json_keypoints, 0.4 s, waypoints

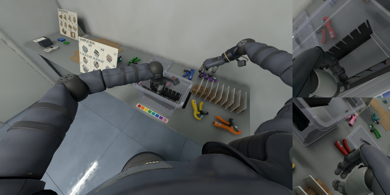R 512 -510 180, 0 -4 -100, 50 87 -4, 8, tips 15 32 124, 21 56 125, 4 56 125, -10 40 66, -22 39 59. L 479 -187 134, -16 17 -97, -68 69 23, 0, tips 14 -35 126, 20 -46 120, 7 -48 119, -10 -40 66, -21 -39 59. Base. Camera 121 -18 618, 57 -14 -81, -24 -97 0
{"right": {"points": [512.2, -505.0, 300.3, 505.4, -522.4, 181.0, 519.4, -497.8, 179.9], "thumb": [15.1, 32.3, 124.2], "index": [21.1, 55.6, 125.0], "middle": [4.3, 55.8, 125.1], "ring": [-9.8, 40.0, 65.8], "little": [-21.5, 39.2, 59.4]}, "left": {"points": [497.5, -206.7, 250.5, 471.8, -179.9, 135.9, 485.5, -193.8, 131.4], "thumb": [14.2, -34.6, 125.5], "index": [20.2, -46.2, 120.1], "middle": [6.9, -48.2, 119.2], "ring": [-9.8, -40.2, 66.2], "little": [-21.5, -39.2, 59.4]}, "base": [0.0, 0.0, 0.000]}

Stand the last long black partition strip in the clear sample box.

{"right": {"points": [504.4, -577.2, 251.4, 494.9, -586.1, 131.3, 514.9, -566.2, 131.6], "thumb": [15.2, 32.2, 124.2], "index": [21.8, 55.5, 125.0], "middle": [5.1, 56.0, 125.2], "ring": [-10.1, 40.0, 65.8], "little": [-21.3, 39.2, 59.7]}, "left": {"points": [497.9, -207.1, 250.7, 472.2, -180.3, 136.2, 485.9, -194.1, 131.6], "thumb": [15.5, -48.3, 121.4], "index": [20.2, -41.2, 117.7], "middle": [6.1, -45.9, 117.5], "ring": [-9.8, -40.2, 66.3], "little": [-21.2, -39.2, 59.7]}, "base": [-0.2, 0.0, 0.000]}
